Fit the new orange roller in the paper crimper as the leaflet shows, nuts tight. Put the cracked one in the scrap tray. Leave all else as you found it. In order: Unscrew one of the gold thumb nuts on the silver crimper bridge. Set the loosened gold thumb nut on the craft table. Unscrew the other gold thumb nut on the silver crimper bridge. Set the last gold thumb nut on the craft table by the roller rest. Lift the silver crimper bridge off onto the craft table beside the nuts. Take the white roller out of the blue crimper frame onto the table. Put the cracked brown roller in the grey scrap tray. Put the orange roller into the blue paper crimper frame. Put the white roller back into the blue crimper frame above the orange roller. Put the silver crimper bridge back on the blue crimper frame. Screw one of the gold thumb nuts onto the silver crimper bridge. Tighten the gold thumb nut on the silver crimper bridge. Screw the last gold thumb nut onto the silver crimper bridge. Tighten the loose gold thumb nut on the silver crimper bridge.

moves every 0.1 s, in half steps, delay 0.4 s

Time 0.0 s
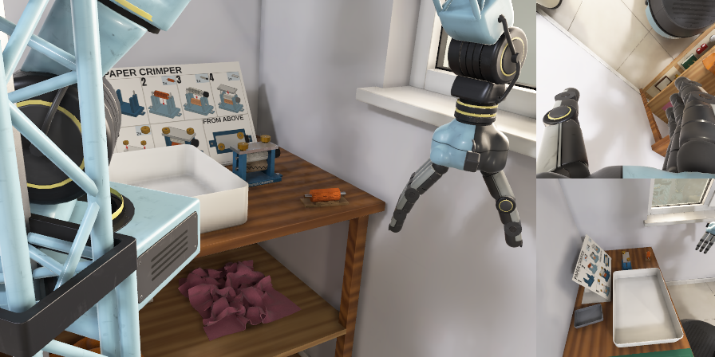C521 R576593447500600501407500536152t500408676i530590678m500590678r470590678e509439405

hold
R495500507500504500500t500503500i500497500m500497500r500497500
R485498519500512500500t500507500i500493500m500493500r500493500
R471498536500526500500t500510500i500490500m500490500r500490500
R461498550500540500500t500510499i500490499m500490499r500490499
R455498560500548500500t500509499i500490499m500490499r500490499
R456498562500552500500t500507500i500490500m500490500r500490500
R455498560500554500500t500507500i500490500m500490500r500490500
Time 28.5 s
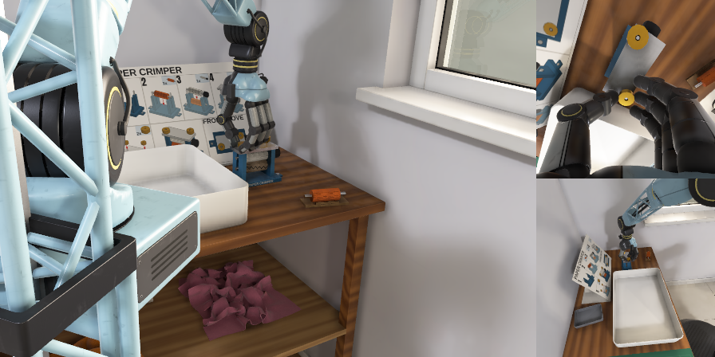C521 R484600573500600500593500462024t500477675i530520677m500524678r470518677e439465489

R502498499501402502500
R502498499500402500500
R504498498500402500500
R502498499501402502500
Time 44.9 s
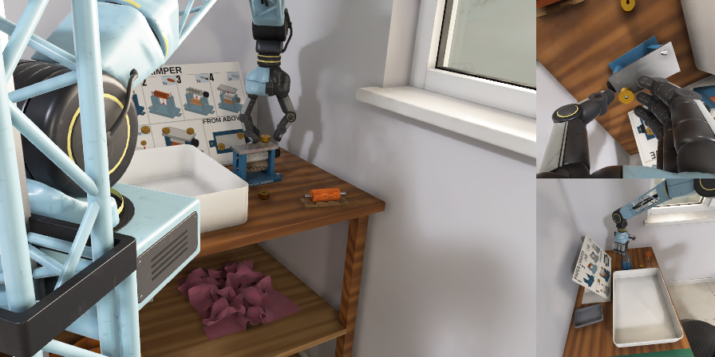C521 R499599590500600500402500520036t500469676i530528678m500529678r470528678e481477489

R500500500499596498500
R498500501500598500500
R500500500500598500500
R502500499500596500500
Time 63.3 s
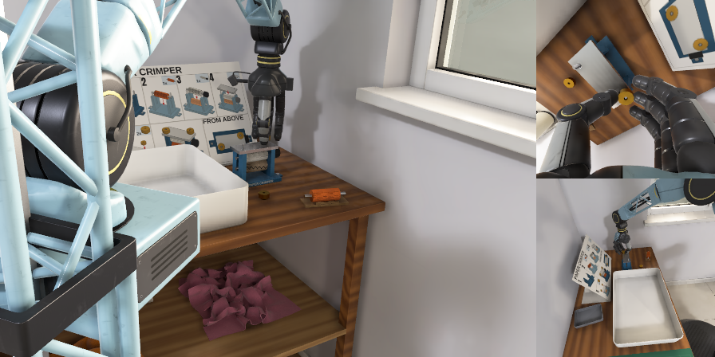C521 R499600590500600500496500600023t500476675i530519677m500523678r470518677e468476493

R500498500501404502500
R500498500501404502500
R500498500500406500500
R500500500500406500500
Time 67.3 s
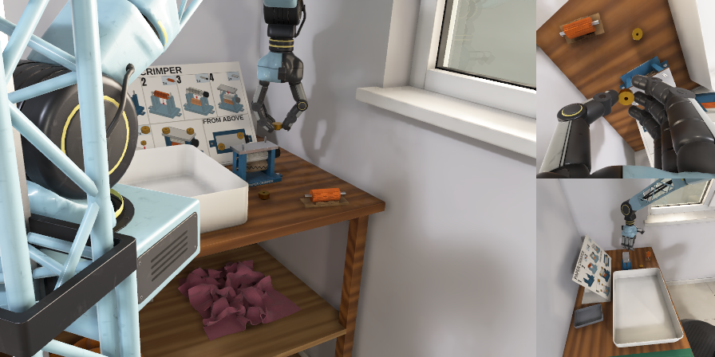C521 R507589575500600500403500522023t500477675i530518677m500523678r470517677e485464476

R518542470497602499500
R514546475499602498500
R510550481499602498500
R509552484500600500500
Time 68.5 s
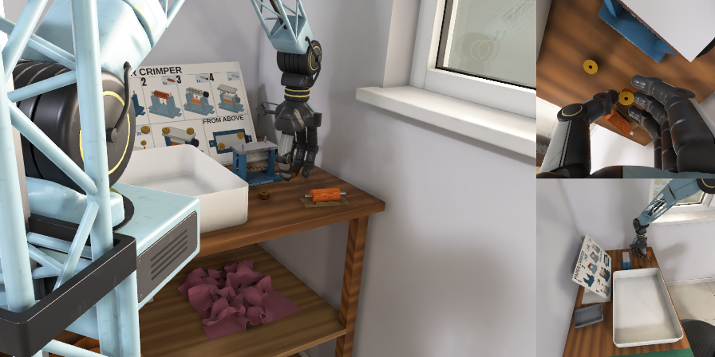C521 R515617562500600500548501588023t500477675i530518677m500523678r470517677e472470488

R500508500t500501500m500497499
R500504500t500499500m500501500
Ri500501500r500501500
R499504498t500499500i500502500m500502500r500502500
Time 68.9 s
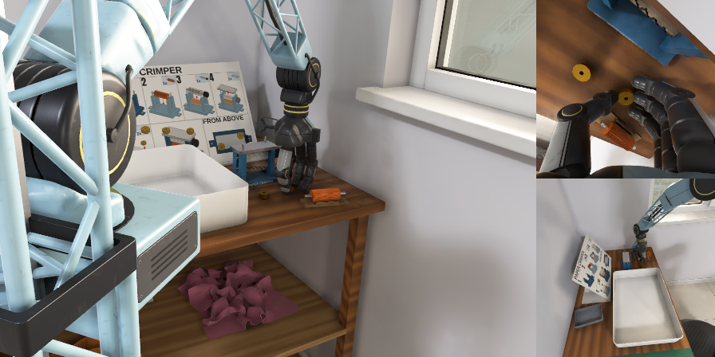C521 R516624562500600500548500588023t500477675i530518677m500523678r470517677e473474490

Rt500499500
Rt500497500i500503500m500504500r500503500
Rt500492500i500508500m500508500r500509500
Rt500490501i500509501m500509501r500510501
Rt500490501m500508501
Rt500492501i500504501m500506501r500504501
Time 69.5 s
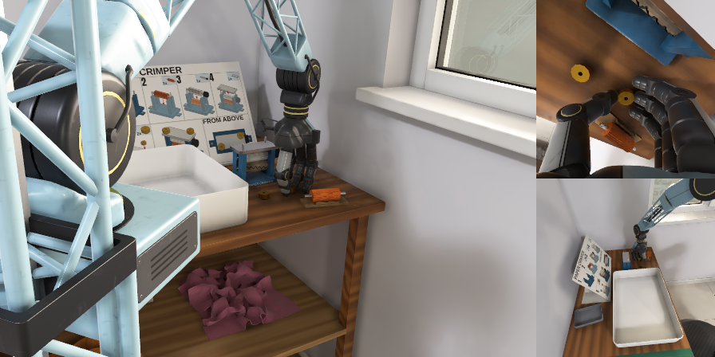C521 R516624562500600500548500588026t500475675i530520677m500524677r470519677e473474490

Rt500494500m500505501
R500498500r500502501
R500484500t500501500m500502500
R500466500t500505500i500499500m500498500r500499500
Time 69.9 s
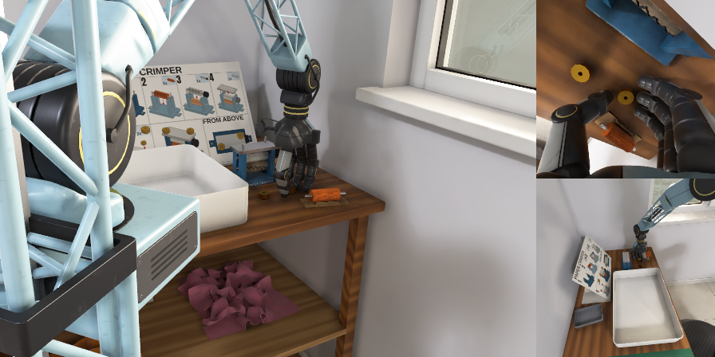C521 R516624562500600500548500588041t500467676i530528677m500531677r470528677e473474490

R499444498t500509498i500497499m500495499r500497499
R498428501500498500500t500507499i500498500m500496500
R496414505500492500500t500498500i500504500m500503500r500504500
R488404511500482500500t500488501i500513501m500511501r500513501
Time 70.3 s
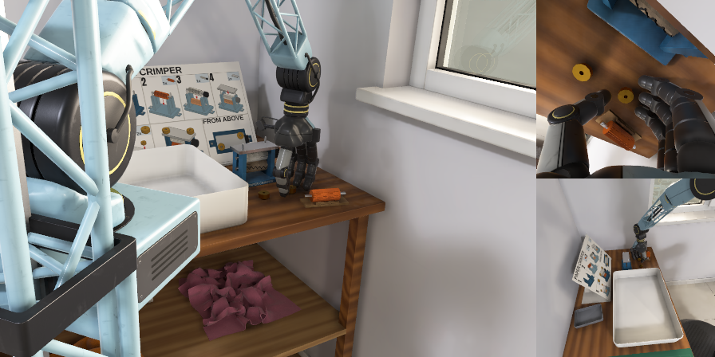C521 R516621562500600500548500588044t500465676i530529678m500533678r470529678e473472489

R475402522500468500500t500484501i500516500m500513500r500516500
R460412535498456501500i500512500m500510500r500512500
R442434549497450499500
R432458559497448499500
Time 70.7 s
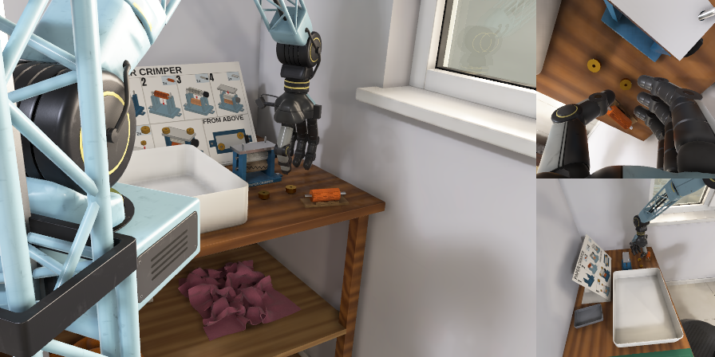C521 R514604563500600501542499591044t500467675i530532678m500534678r470531678e470463482

R430486560498448501500
R439506552501448502500
R453518539501448502500
R468520526500448500500
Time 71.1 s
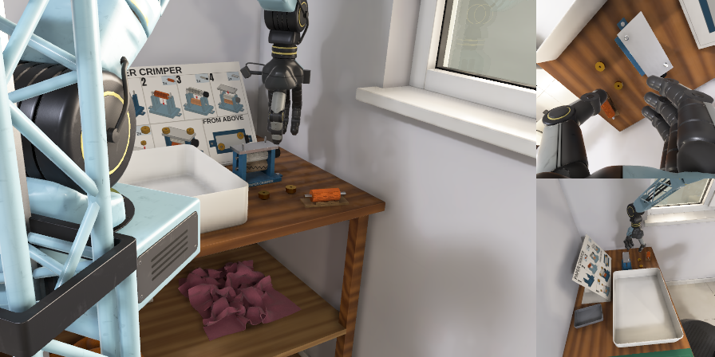C521 R503589572500600500509500600065t500455676i530543678m500543678r470543678e466459480

R483522516500450500500
R493516508501456502500
R496512502501468502500
R498506501502482499500
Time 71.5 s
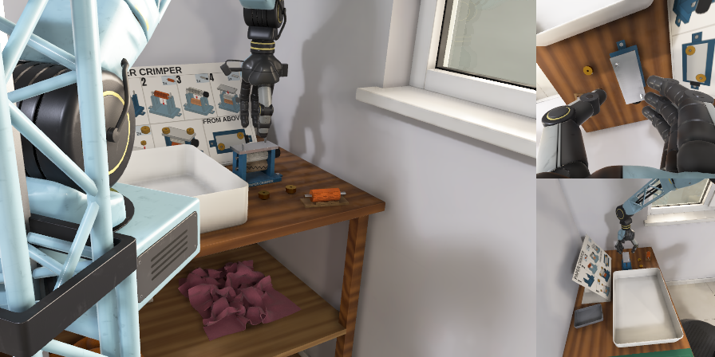C521 R493592581500600499471501596065t500455676i530543678m500543678r470543678e466464485

hold
hold
hold
hold
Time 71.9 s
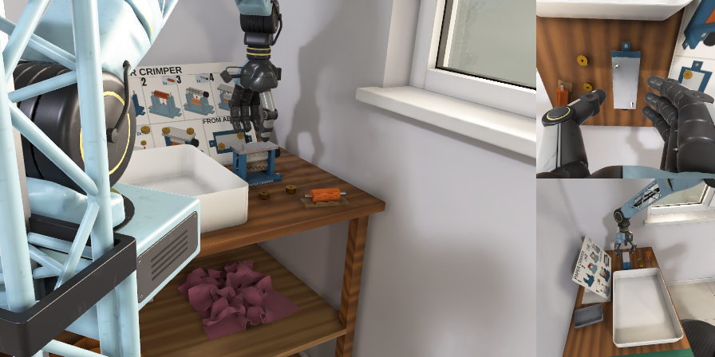C521 R492594582500600500448500586065t500455676i530543678m500543678r470543678e468466485

R499500498
hold
hold
hold
R499514498t500502500i500498500m500498500r500498500
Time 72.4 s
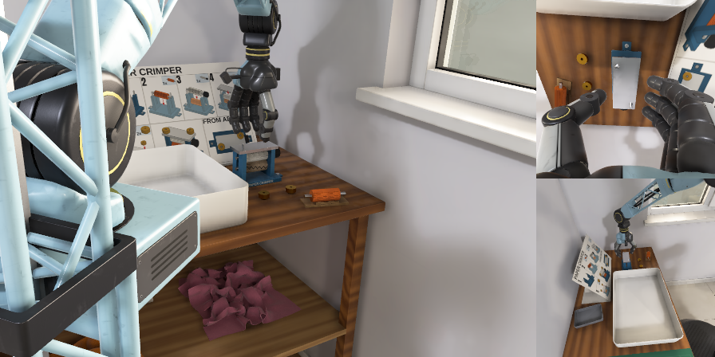C521 R492594582500600500448500586065t500455676i530543678m500543678r470543678e468466485

R498530496t500504500
R498544496498498501500t500501500i500499500m500499500r500499500
R499542498t500503500i500499500m500499500r500499500
R501534497t500509499i500495500m500495500r500495500
R501522497t500503500i500497500m500497500r500497500
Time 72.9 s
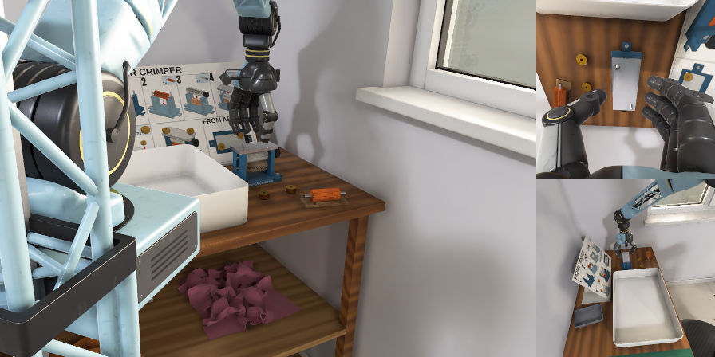C521 R491597582500600500448500586063t500456676i530542678m500542678r470542678e469467486

Rt500504500i500495500m500495500r500495500
R500502500t500504500i500495500m500495500r500495500
Ri500495500m500495500r500495500
Rt500500501i500495500m500495500r500495500
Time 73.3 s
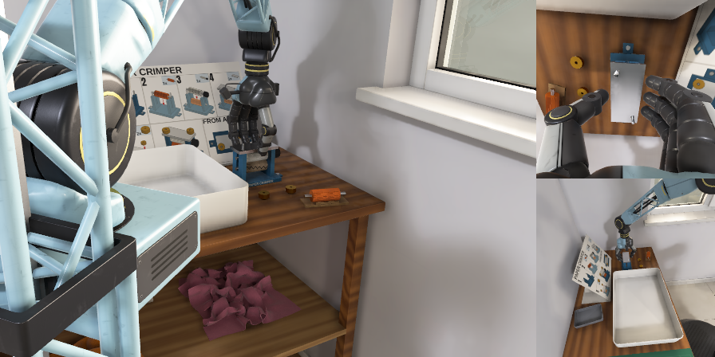C521 R491605581500600499448501585055t500462675i530539678m500539678r470539678e469470488

Rt500504500i500498500m500498500r500498500
Rt500512497i500495499m500495499r500495499
R500498500t500520494i500492498m500492498r500492498
R500490500t500520494i500491498m500491498r500491498
R500478500t500520495i500489498m500489498r500489498
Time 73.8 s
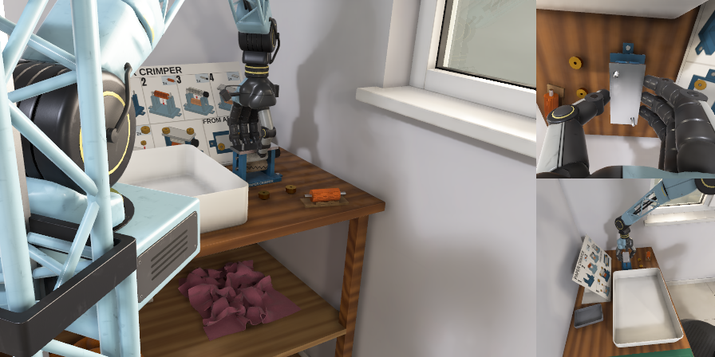C521 R491605581500600499448500585049t500462676i530535678m500535678r470535678e469470488

R500466500
R500460500t500519495
R500468500
R500480500
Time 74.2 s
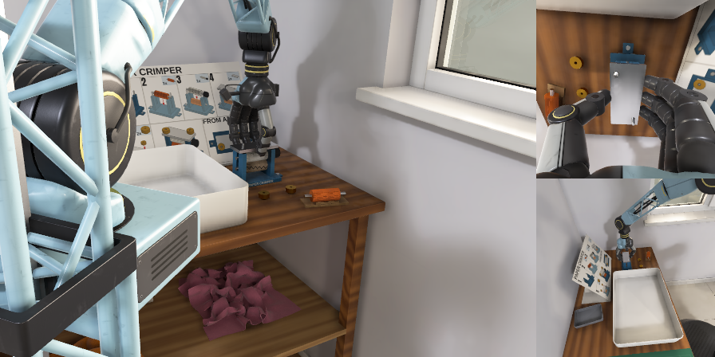C521 R491603581500600499448500585047t500465675i530535678m500535678r470535678e469469488

hold
R500496500
hold
hold
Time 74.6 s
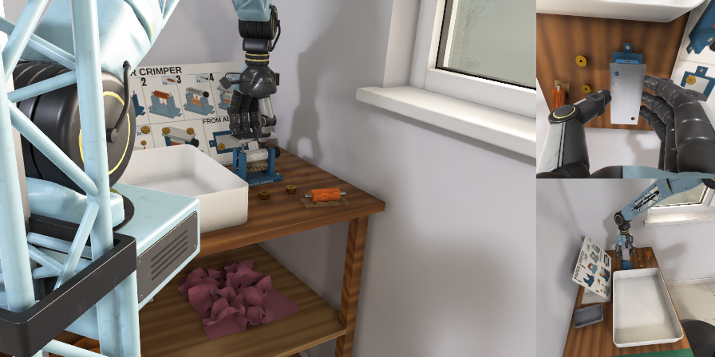C521 R491597581500600500448500585047t500465675i530535678m500535678r470534678e469466486

R503488494
R509476486
R523466466
R537470442
R549486426e515458456
R551510421500498500500
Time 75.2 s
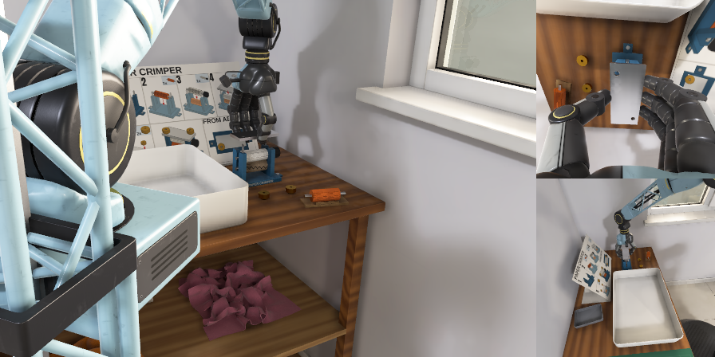C521 R492595581500600500448500585047t500465675i530535678m500535678r470534678e469465484

R544544429
R537566442
R527584461
R515590476
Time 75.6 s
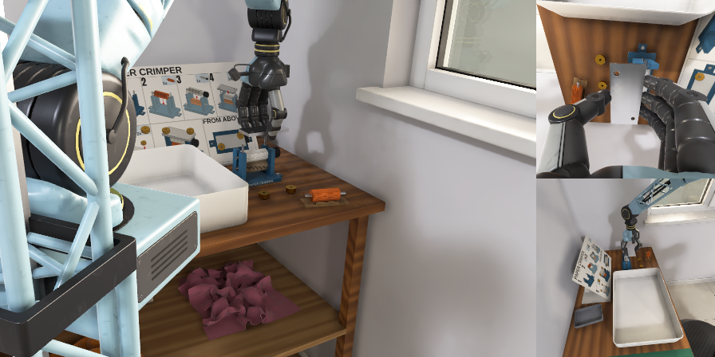C521 R500591568500600500447500585047t500465675i530535678m500535678r470534678e472456475

R505584488
R503570496
R500552500
R500538500
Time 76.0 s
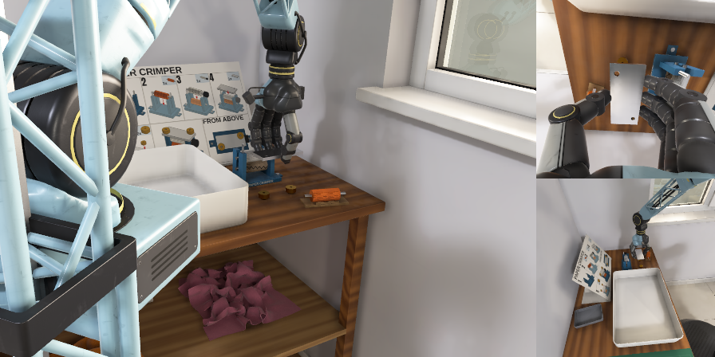C521 R507606557500600500447500585046t500465675i530535678m500535678r470534678e478460477

R500524500
R500514500t500515496i500492498m500492498r500492498
R500508500t500505499i500497499m500497499r500497499
Rt500499500i500501500m500501500r500501500
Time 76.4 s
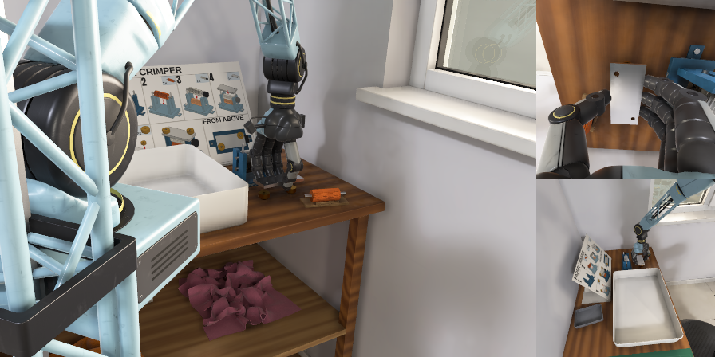C521 R507620557500600499447501585046t500465675i530535678m500535678r470534678e480467482

R500500500
Ri500501500m500501500r500501500
Rt500499500i500501500m500501500r500501500
Rt500497500i500503500m500503500r500503500
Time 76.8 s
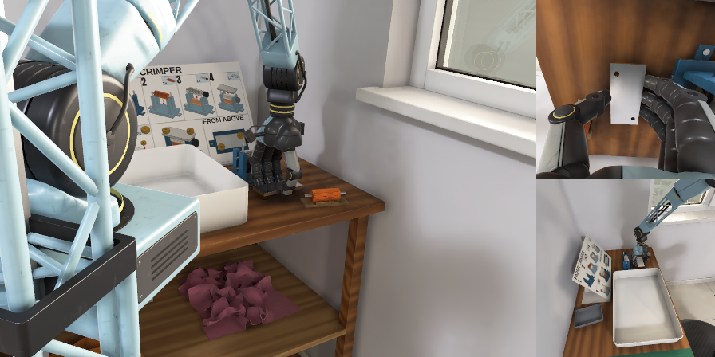C521 R507623556500600500447501585048t500464676i530535678m500535678r470535678e480469483

Rt500493500i500506500m500506500r500506500
Ri500504500m500505500r500505500
Rt500496500m500503500
R500496500
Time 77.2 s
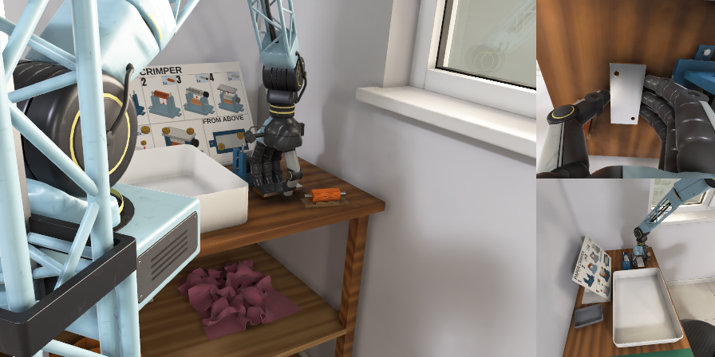C521 R507623557500600500447500585052t500462676i530537678m500537678r470537678e480468483

R500486500
R500468500
R500444500
R500426500
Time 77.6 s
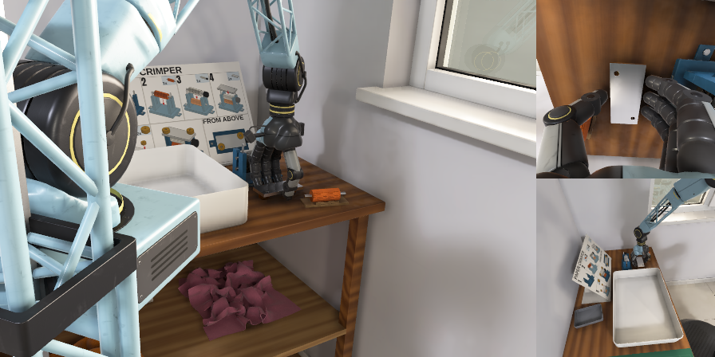C521 R507622557500600500447500585062t500457676i530541678m500542678r470542678e480468483

R499418498
R502418499
R502420499
R502430499
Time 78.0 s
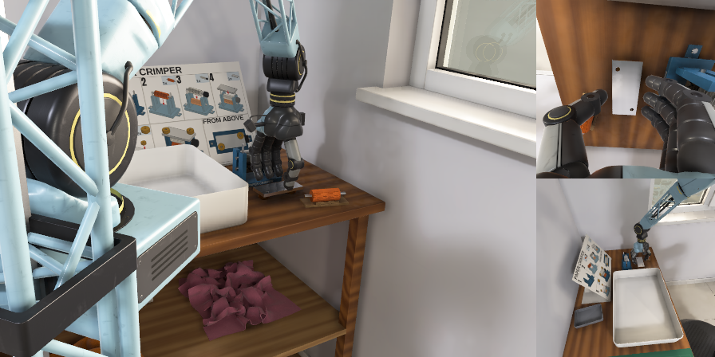C521 R507612557500600500447500585062t500457676i530541678m500542678r470542678e479462478

R500448500
R500468500
hold
hold
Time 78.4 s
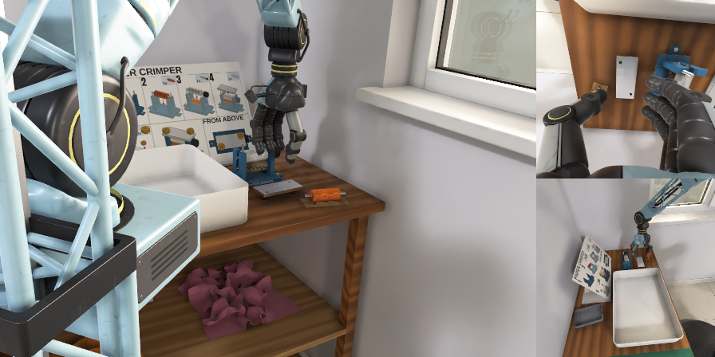C521 R507596556500600500447500585062t500457676i530541678m500542678r470542678e476454471

hold
Rt500498501i500503500m500501500r500502500
R500498500t500488504i500519502m500511503r500518502
Rt500471505i500551498m500528504r500541501
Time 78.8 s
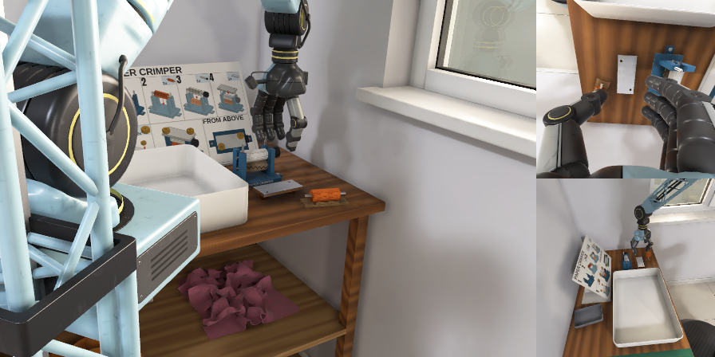C521 R507592556500600500447500585062t500457676i530541678m500542678r470542678e475452470

Rt500461501i500567487m500541500r500570484
Rt500466498i500560477m500536497r500557482
Ri500528485m500522496r500534483
Rt500487496i500515488r500515489
Rt500493497i500508494r500510492
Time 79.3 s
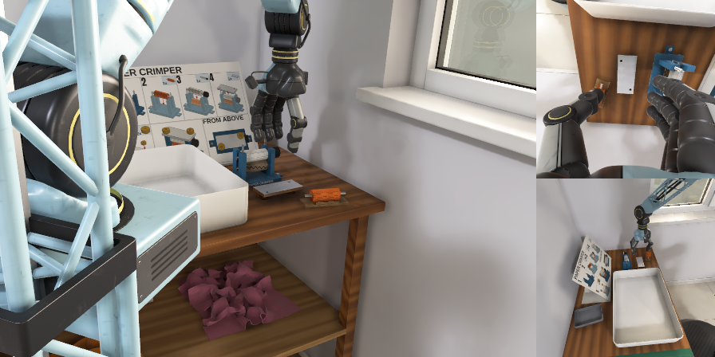C521 R507591556500600500447500585099t500438680i530576680m500561682r470571681e475452470

hold
R499500503t500500499m500498499
R494500510t500505500m500494500
R491500518t500508500m500491500
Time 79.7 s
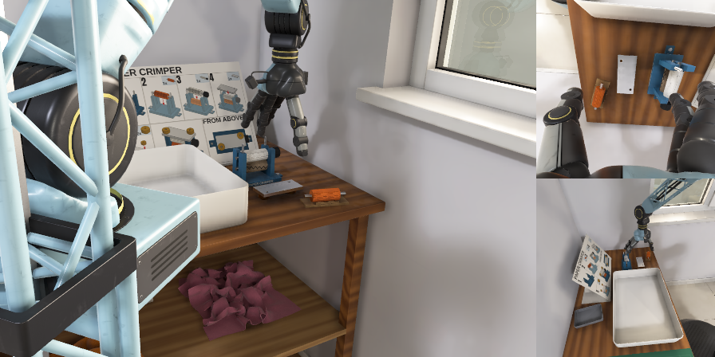C521 R507591556500600500447500585152t500411677i530620660m500590679r470620661e475452470

R489498522t500510500m500491500
R489498522t500510499m500490499
R488498524t500508499m500490499
R488498524t500507500m500490500
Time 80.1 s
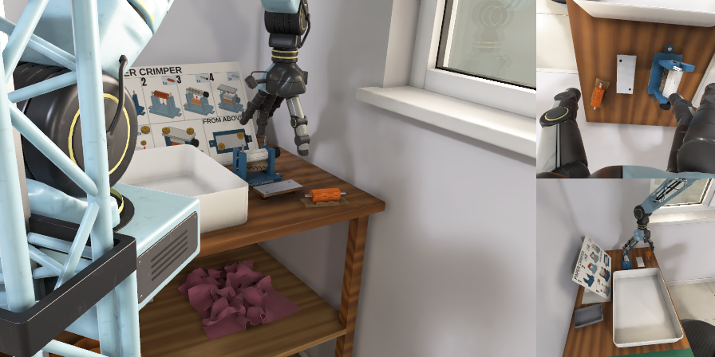C521 R506591558500600500447500585150t500412676i530625657m500585679r470625657e475453471

R488498524t500506500m500490500
R489498522t500507500m500489500
R490500523t500507500m500489500
R488500524t500508500m500489500
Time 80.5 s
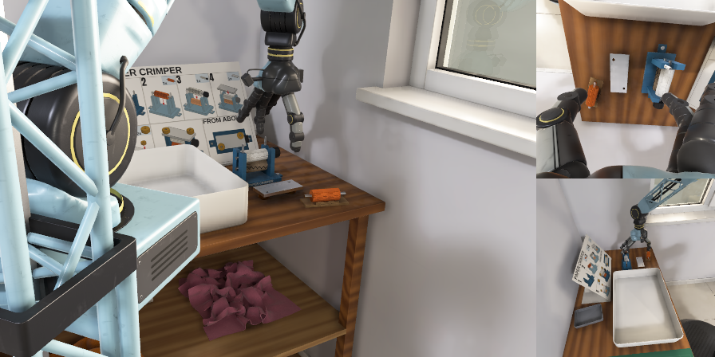C521 R504591563500600500447500585125t500424676i530625657m500572678r470625657e474455474

R487500523t500508500m500489500
R488498524t500509500m500488500
R490498523t500509500m500488500
R490500523501502502500t500509500m500488500
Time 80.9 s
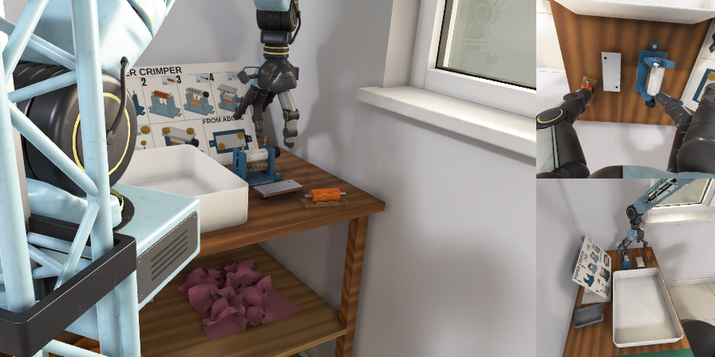C521 R502591568500600499447501585105t500431676i530625657m500559678r470625657e473458476

R487500523t500509500m500489500
R487502523t500509500m500489500
R488502524t500509500m500495500
R490502523t500510500m500495500
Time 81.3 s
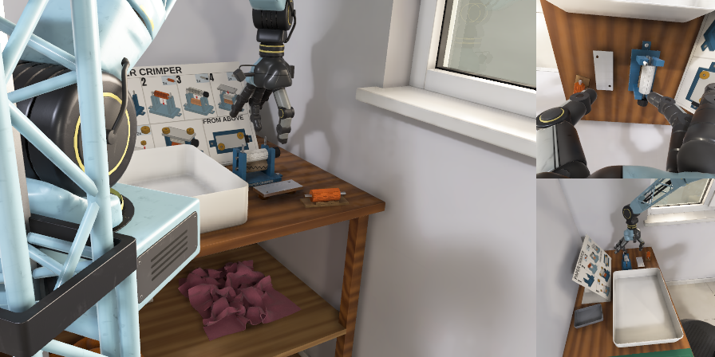C521 R499591573500600500447500585081t500440676i530625657m500545678r470625657e472460479

R490502523t500511500
R489504522t500512500
R490504519t500507500
R492506515t500504499i500499501m500493499r500499501
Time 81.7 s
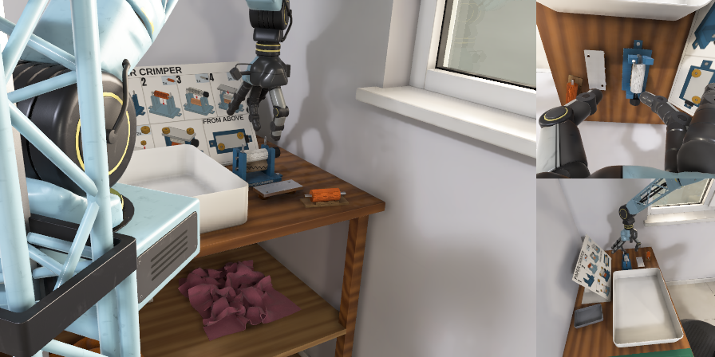C521 R497591578499600500447500585061t500450676i530625657m500534678r470625657e471463482

R496506509i500499500m500499500r500499500
R498506505t500505500i500500499m500501500
R498502501502502499500t500504500i500501499r500501499
Rr500503497
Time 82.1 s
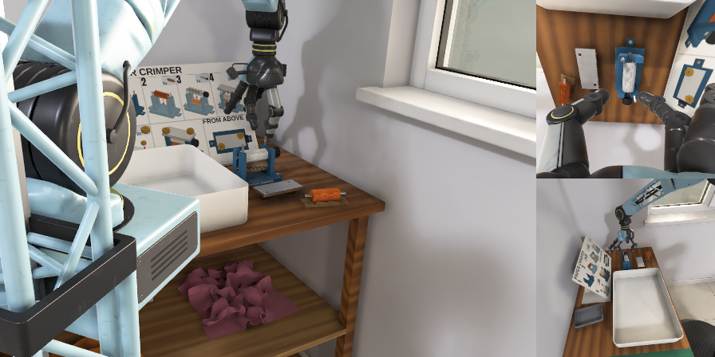C521 R495592582499600500447500585047t500461676i530625657m500531678r470625657e470466485

R500498500500500500500r500503497
Rr500505496
hold
R499500498r500505496
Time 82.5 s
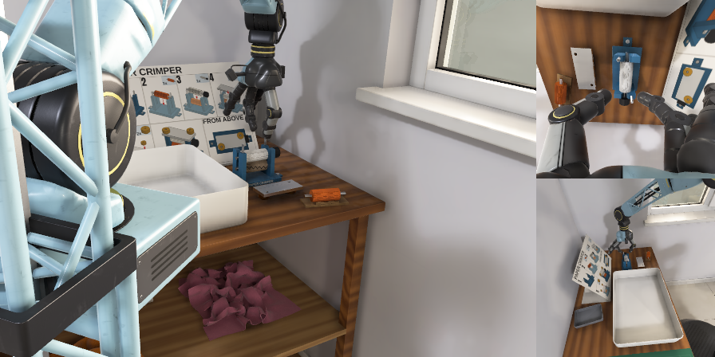C521 R494593583500600500448500586042t500465676i530625656m500531678r470621660e470466485

hold
hold
R496514497
R495530496t500504499i500498502m500495499r500499501
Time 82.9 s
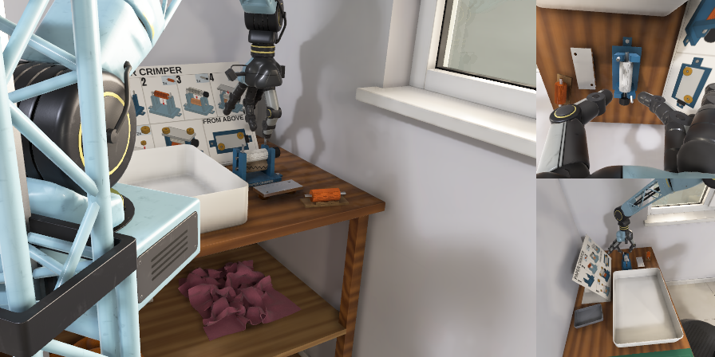C521 R494593583500600500448500585042t500466676i530625657m500531678r470623659e470467485

R495552496t500501500i500499500m500499500r500499500
R497564499t500503499i500499501m500496499r500499501
R499562498t500500501i500501499m500501500r500501499
R500548500t500501500m500500501
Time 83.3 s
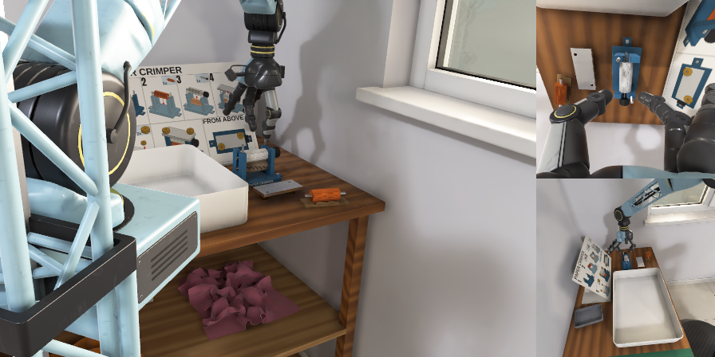C521 R494595583500600500448500585042t500466676i530625657m500531678r470625657e470468486

R499530498t500504501m500497501
R500516500t500505500
R500506500t500505500m500495500
Rt500505500m500495500
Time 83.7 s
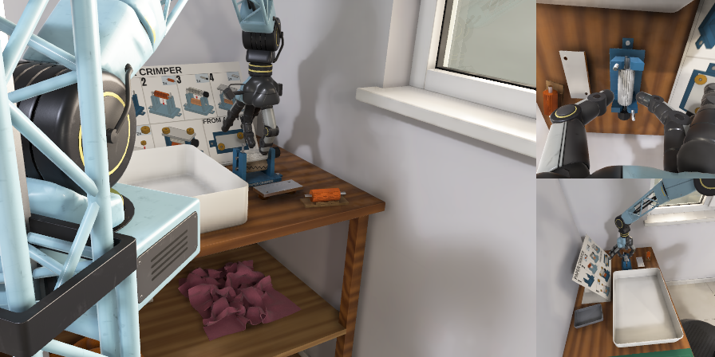C521 R493607583500600500448500585037t500468676i530624657m500528677r470624657e471473490

Rt500505500m500495500
R499500498t500503499i500499501m500495498r500499501
Rt500508497i500494505m500487495r500494505
Rt500513495i500493506m500479491r500493506
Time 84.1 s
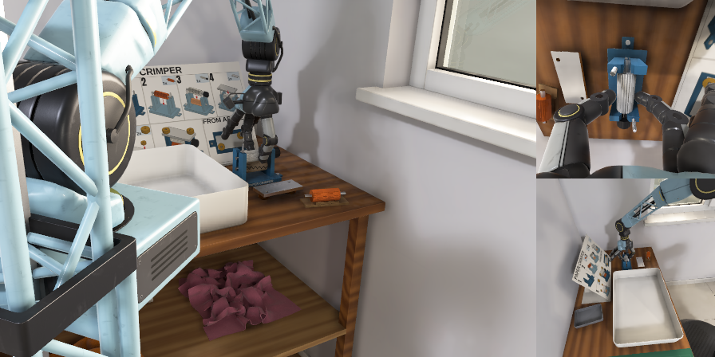C521 R493610583500600500448500585029t500472676i530625657m500525678r470625657e471474490

Ri500492506m500479492r500492506
Rt500514495i500492506m500478492r500492506
R500490500i500492506r500492506
R500478500i500492505m500479492r500492505
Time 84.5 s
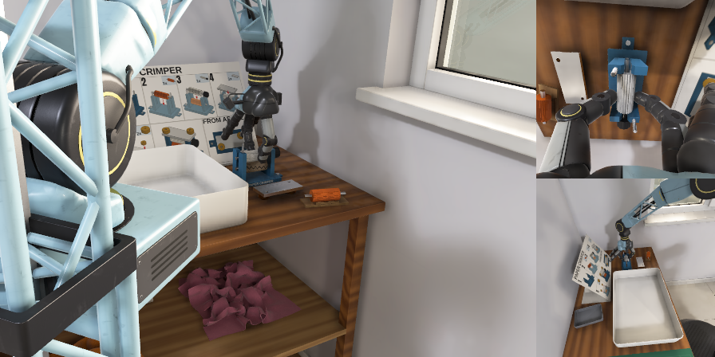C521 R493610582500600500448500585025t500475676i530621660m500522678r470622660e471474490

R500458500i500492505r500492505
R500442500i500492505r500492505
R500438500i500492505r500492505e484470483
R500448500i500492505r500492505e486476487
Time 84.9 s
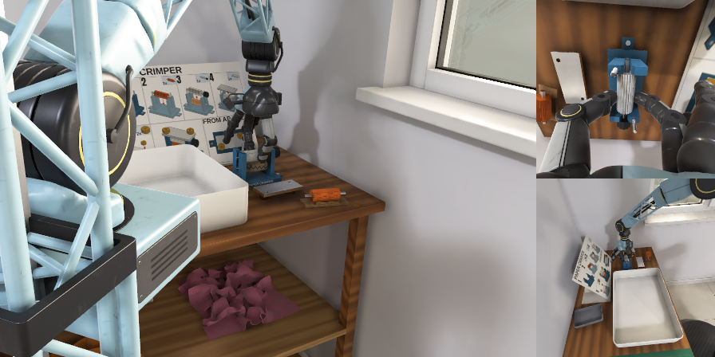C521 R493609582500600500448500585024t500475675i530612667m500522678r470612667e471473490

R500462500e493484490
R502476499e499492494
R502486499e500496496
Re500498500
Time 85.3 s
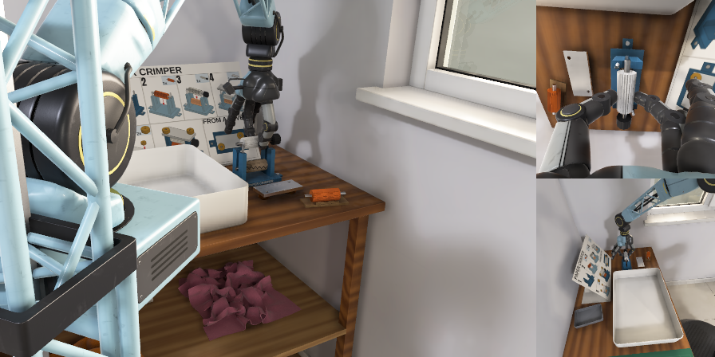C521 R493598582500600500448500585024t500475675i530602673m500522678r470602673e469467486

hold
hold
R501498502500502500500
R504486507500504500500
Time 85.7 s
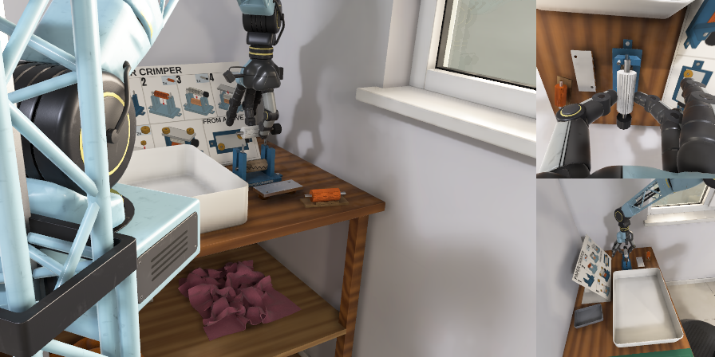C521 R493593582500600500448500585024t500475675i530598676m500522678r470598675e469466485

R512476514500508500500
R530470536500514500500
R549476558500520500500
R562496574499522498500
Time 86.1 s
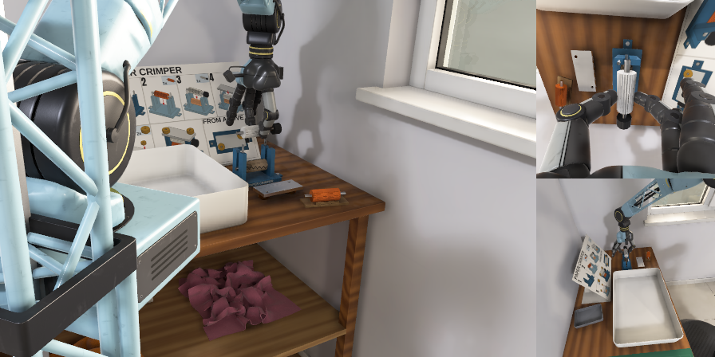C521 R493593583500600500449500586024t500475675i530598676m500522678r470598676e468466486

R563522576499524498500
R557550569500524500500
R549574558502524499500
R535592540502520499500
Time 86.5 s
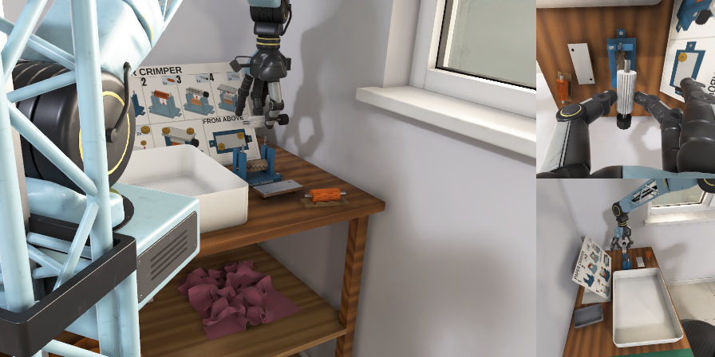C521 R501588592500600500459500591024t500475675i530598676m500522678r470598676e471475491

R518598526502516499500
R509592513502510499500
R503580505
R500562500
